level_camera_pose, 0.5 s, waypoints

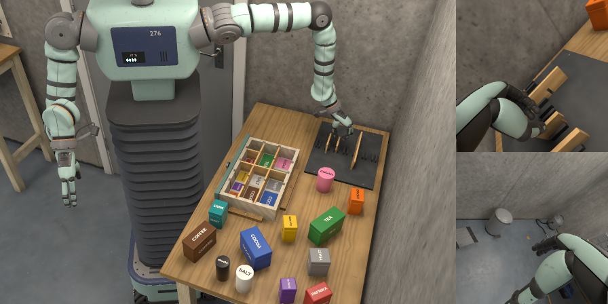R -407 871 794, 0 100 0, 8 0 -100, 81, tips 13 -10 103, 18 89 104, 3 90 105. L 434 1066 1250, -1 100 -1, -93 0 36, 13, tips 13 -26 104, 18 -52 105, 3 -52 106. Base. Camera 1136, 0 68 74, 100 -1 0
R398718449500600500508500400081t500500500i500500500m500500500 L609766562499600499407500536013t500500500i500500500m500500500 B500500500

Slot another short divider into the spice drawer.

L609775563500600500407500536014
